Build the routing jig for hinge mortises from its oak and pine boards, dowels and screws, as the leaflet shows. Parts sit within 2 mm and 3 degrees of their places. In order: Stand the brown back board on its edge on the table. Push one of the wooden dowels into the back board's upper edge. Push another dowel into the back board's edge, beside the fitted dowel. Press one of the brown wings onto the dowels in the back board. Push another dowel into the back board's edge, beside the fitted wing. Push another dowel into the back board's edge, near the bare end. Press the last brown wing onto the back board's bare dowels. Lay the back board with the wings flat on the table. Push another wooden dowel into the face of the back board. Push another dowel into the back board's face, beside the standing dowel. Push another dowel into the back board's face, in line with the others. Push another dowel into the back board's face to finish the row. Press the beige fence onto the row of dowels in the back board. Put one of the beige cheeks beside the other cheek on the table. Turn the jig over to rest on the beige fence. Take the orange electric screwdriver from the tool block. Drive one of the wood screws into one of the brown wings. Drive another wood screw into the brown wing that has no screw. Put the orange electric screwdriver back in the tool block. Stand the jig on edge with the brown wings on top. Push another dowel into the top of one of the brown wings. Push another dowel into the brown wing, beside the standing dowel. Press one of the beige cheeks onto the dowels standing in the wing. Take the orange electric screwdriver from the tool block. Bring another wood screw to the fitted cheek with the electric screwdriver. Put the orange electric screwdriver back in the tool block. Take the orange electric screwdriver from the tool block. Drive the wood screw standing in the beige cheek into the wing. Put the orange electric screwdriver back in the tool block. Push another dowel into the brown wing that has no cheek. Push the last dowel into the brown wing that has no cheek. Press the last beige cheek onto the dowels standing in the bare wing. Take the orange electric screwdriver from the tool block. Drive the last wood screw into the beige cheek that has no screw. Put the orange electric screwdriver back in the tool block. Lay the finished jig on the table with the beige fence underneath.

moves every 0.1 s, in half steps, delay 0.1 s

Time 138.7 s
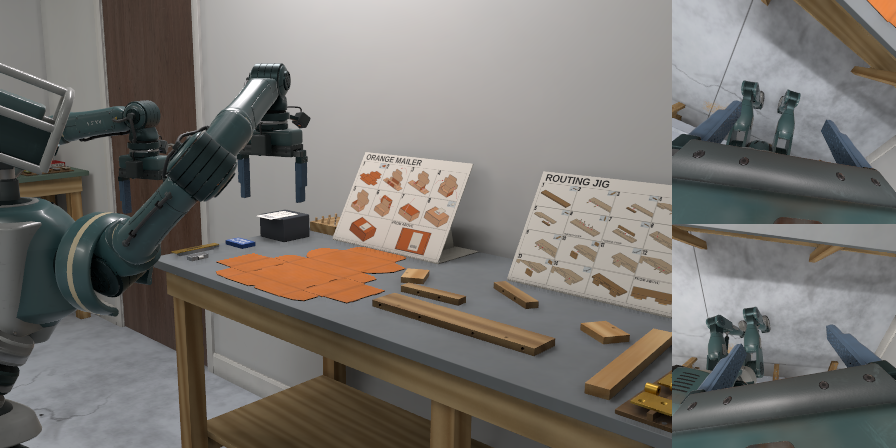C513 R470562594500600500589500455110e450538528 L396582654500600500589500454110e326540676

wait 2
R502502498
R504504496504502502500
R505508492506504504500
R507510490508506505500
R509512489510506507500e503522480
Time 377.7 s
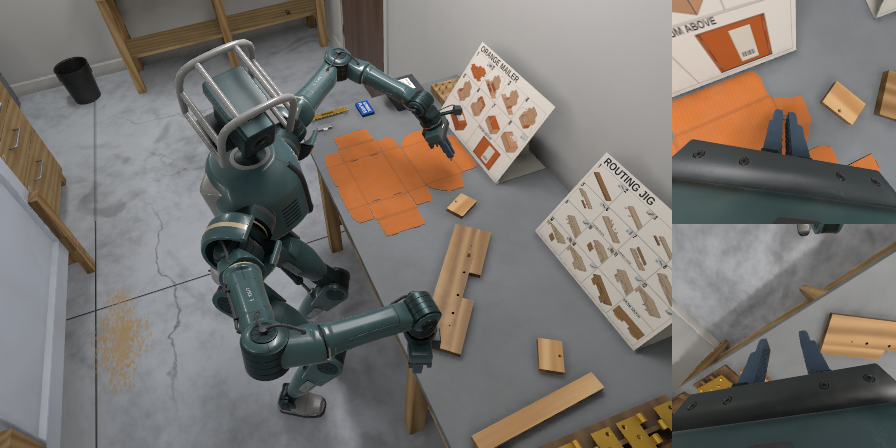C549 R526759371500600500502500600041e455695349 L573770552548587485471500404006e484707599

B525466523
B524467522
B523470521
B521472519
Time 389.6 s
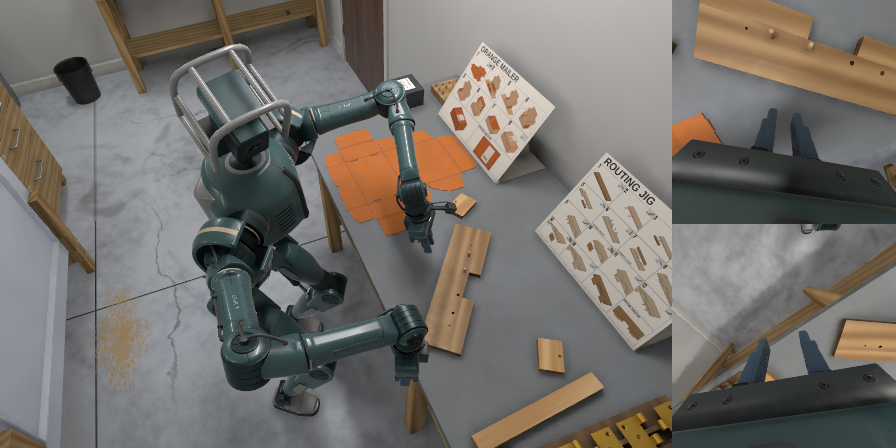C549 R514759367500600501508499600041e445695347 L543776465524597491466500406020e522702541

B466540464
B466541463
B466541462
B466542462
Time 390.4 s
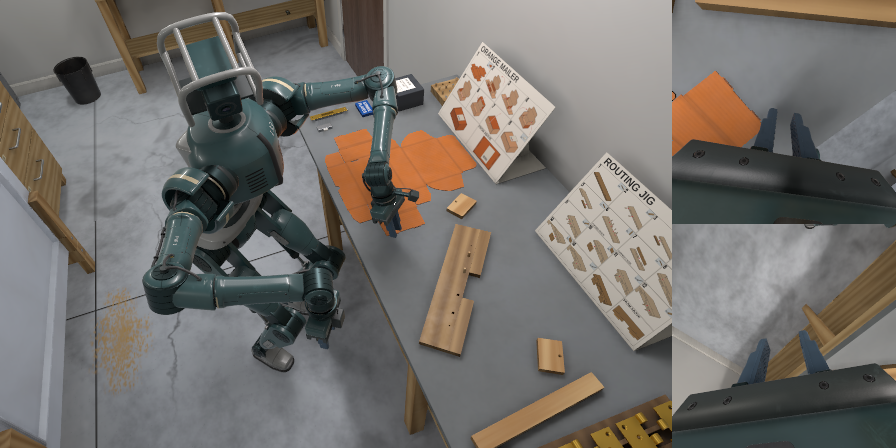C549 R471759391500600501530499596041e400695386 L520776481522597486446500416020e517702559

B468539465
B468538466
B470536468
B471534469
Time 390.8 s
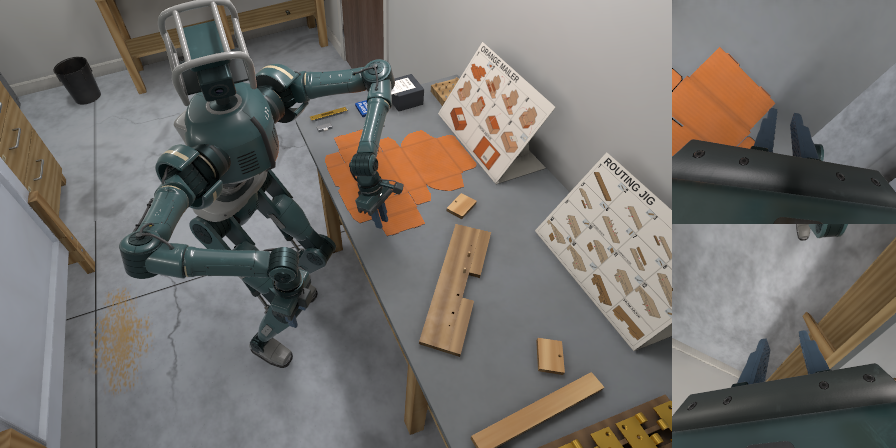C549 R453759406500600501539500592041e381695409 L511776490520597484438500422020e515702568

B473532471
B475530472
B477528475
B479525477
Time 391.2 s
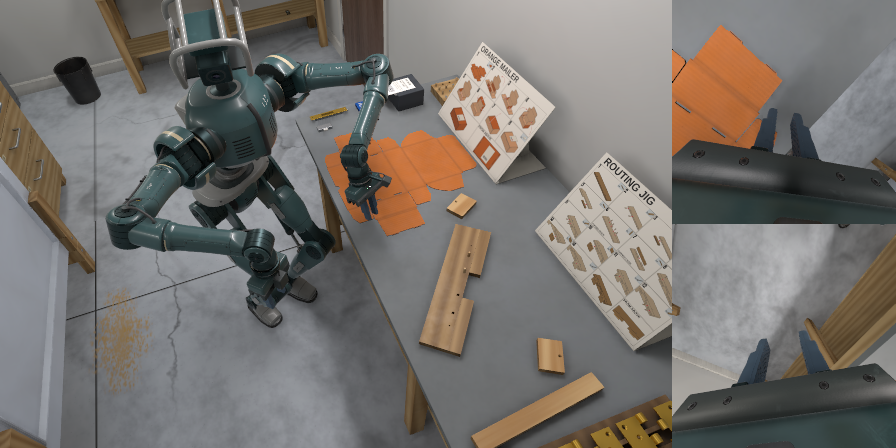C549 R441759417500600500546500589041e367695429 L505776497519597483432500426020e515702576

B481522480
B483520482
B485517485
B488514487
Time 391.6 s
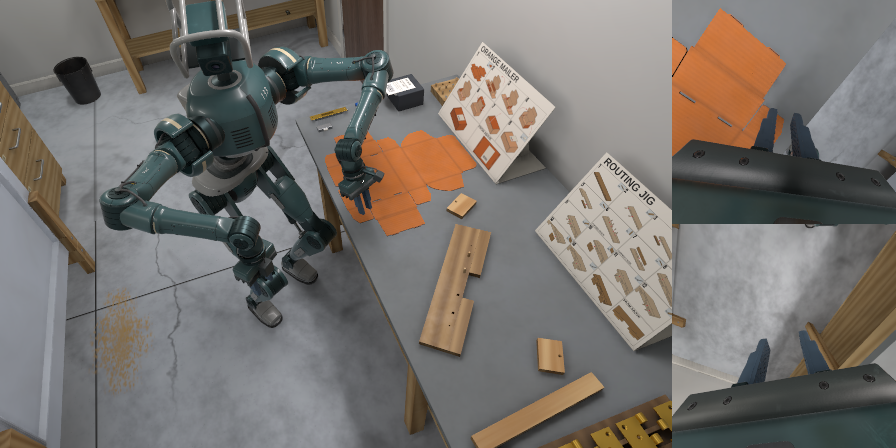C549 R430759429500600501552500585041e359695443 L500776504518597481427500431020e515702581

B491510490
B494508493
B497504496
hold
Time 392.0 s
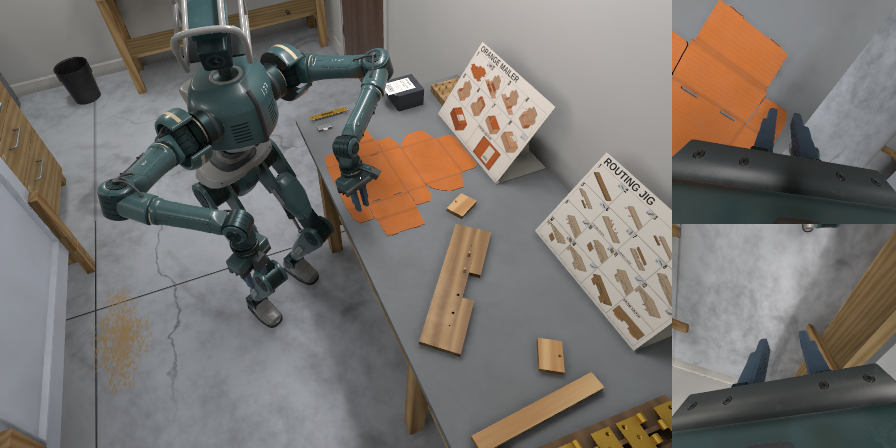C549 R427759433500600501554500584041e355695451 L498776507517597481426500433020e515702584

hold
hold
hold
L516488520500494500500
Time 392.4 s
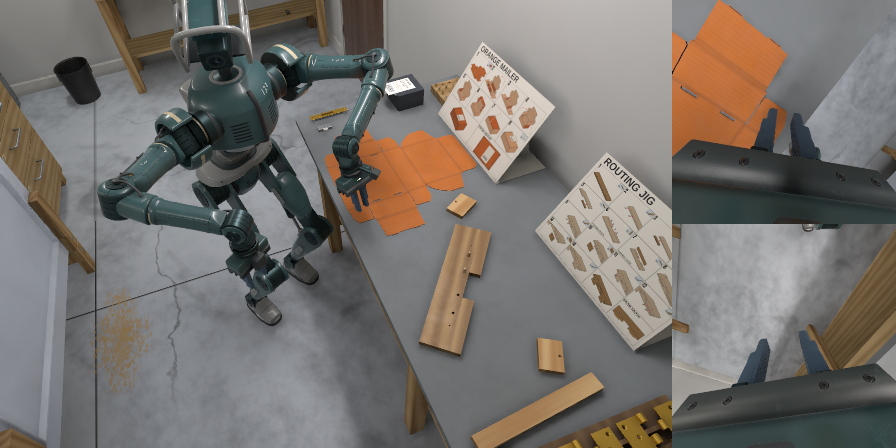C549 R427759433500600501554500584041e354695451 L498776507517597481426500433020e516702584

L535476540502490499500
L553464561502484499500
L561460571503482501500
L568456577504480500500
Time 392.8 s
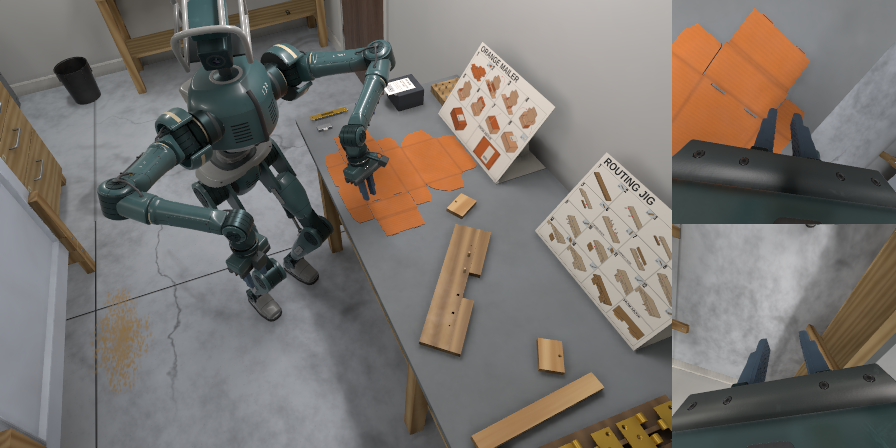C549 R427759433500600501554500584041e354695451 L504772514519597483430501428020e518699592

L567456579504480500500
L567456581504478499500e501480585
L569454581504478499500
L569454579504478499500
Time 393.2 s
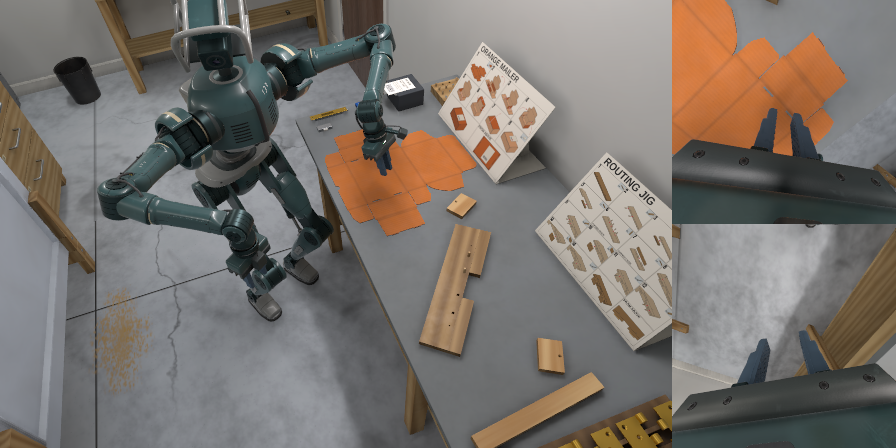C549 R427759433500600501554499584041e354695451 L520761533521597488443503418020e519696611

L569454579501478497500
L567456579503478497500
L567456579504480499500
L569454579504480499500
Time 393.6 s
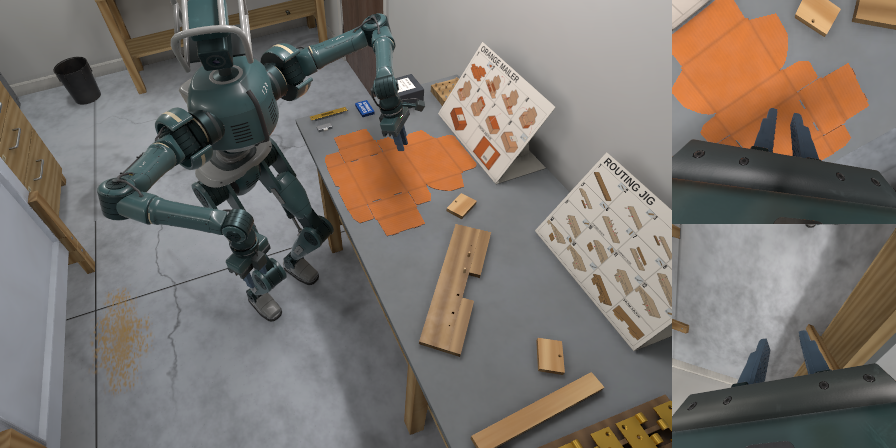C549 R426759433500600501554499584041e354695451 L534752550524597494457505410020e517696627

L569454579503478497500e484498553
L569456579502478495500e484498547
L569456579502478495500e485502540
L569456579503478497500e486504535
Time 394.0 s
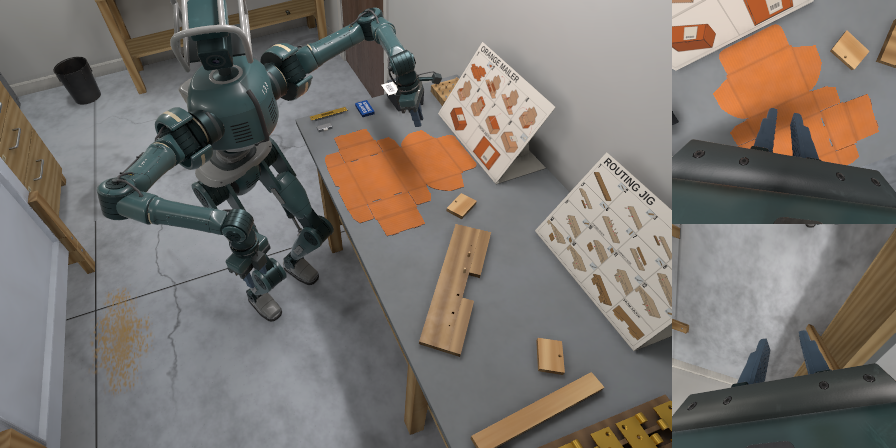C549 R426759433500600501554499584041e354695451 L549742567526596499471506404020e514696638

L567454579501480497500
L567454579500480496500
L569454581502478495500
L569456579502480495500
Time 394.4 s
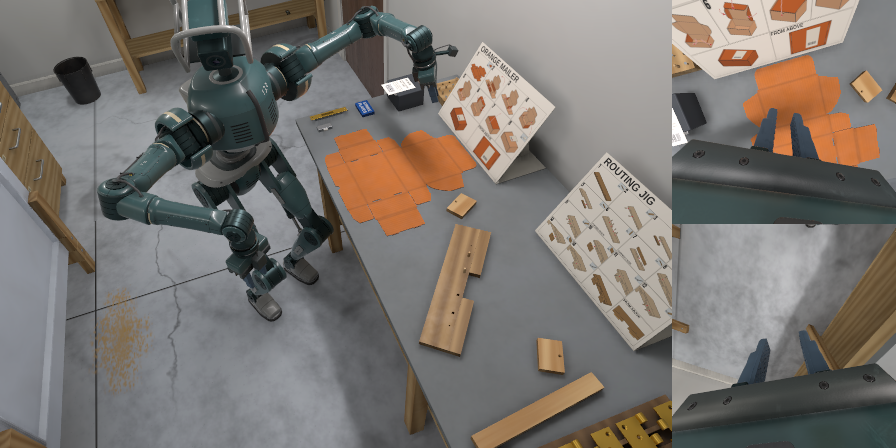C549 R426759433500600501554499584041e354695451 L563732584528596503487507401020e511697645

L567458579502480495500
L563470587502478493500
L559488593502478493500e490502519
L551510598502480493500
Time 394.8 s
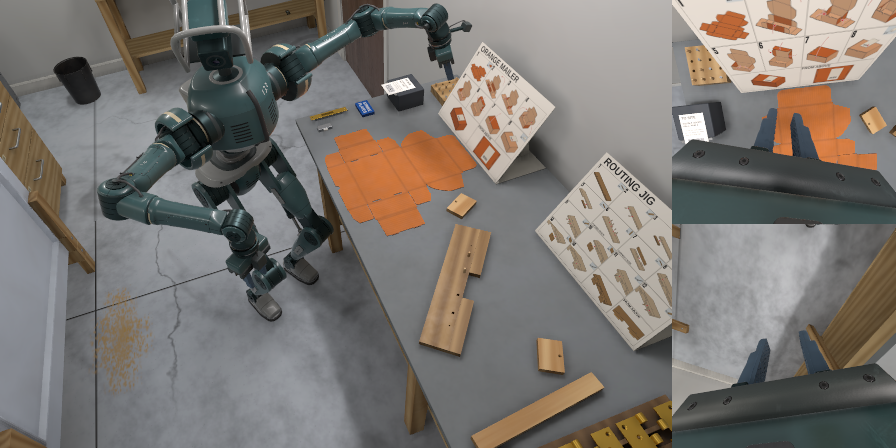C549 R426759433500600501554499584041e354695451 L576725602531595509502509400020e510697647

L539528596502480493500
L532546599502480493500
L528552596500480494500
L526556595500480494500
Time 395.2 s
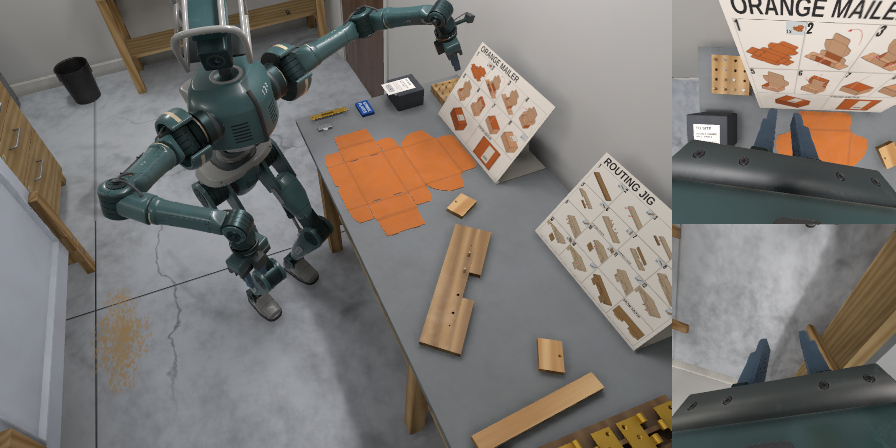C549 R427759433500600501554499584041e354695451 L583730620533593514515509402020e507702654

L525554593502480493500
L524556596502480493500
L524556596499480492500
L526556595499480492500
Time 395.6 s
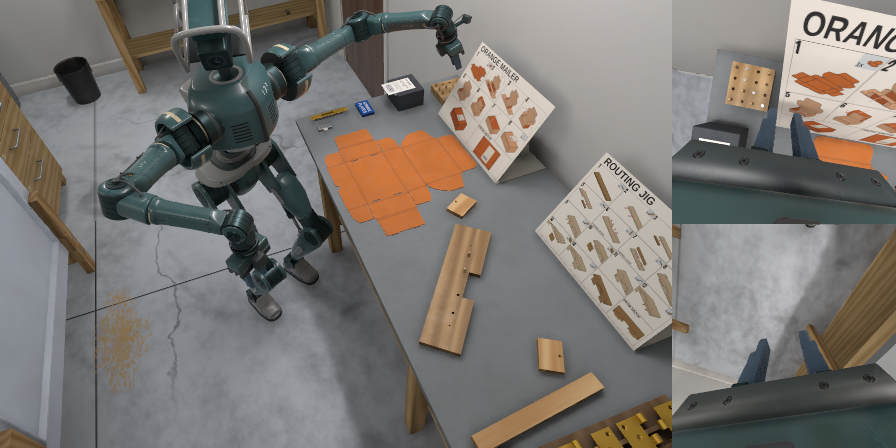C549 R426759433500600501554499584041e354695451 L589743643535592519532508405020e503709660

L526554595501480491500
L526554595501480491500
L524554596499480492500
L523556594499480492500
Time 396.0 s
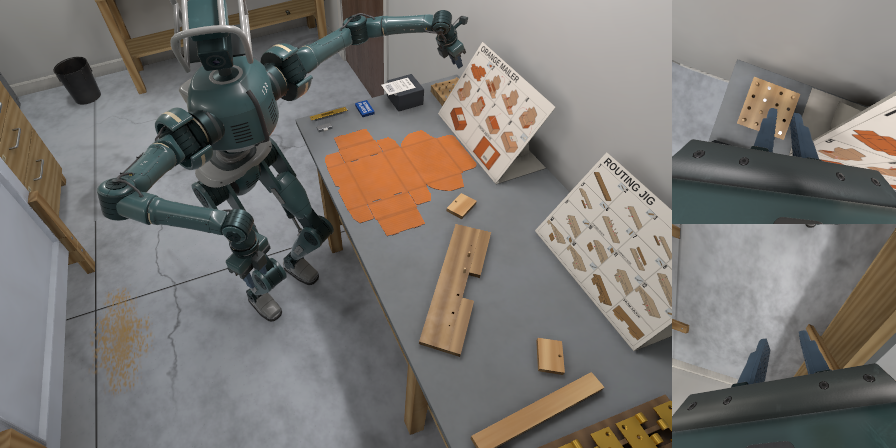C549 R426759433500600501554499584041e354695451 L594755663537590524546505411020e501713664

L524558589499480492500
L522562573499482492500
L516568554499484492500
L509564529499490492500
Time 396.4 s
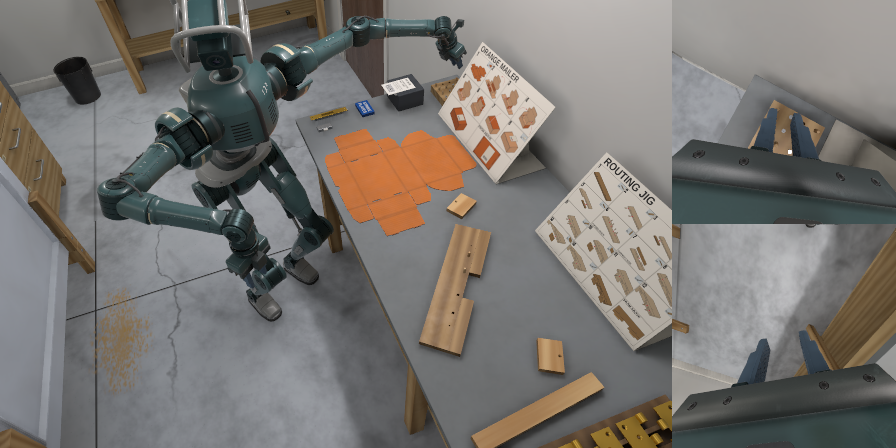C549 R426759433500600501554500584041e354695451 L598768681538588529558502418020e502714662

L504552509500494496500
L500532500
hold
L500500500499500498500
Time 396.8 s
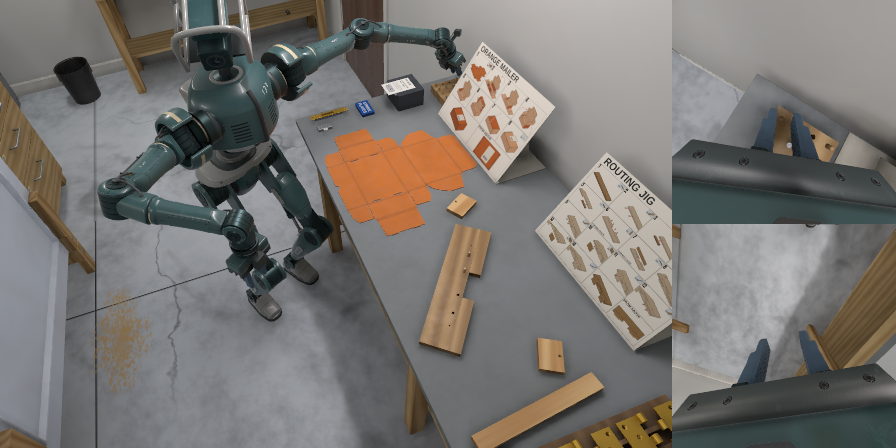C549 R427759433500600501554500584041e354695451 L599777683539587531561501421020e504715660

hold
hold
L501500497
hold
